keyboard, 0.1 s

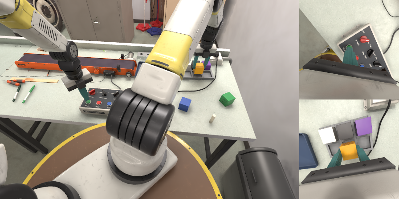R 300 599 762, 0 100 7, 100 0 -2, 49. L -313 585 502, 0 100 0, 78 0 63, 0. Camera 677, 0 77 64, 100 0 0

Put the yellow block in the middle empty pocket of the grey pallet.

R> f6 x9
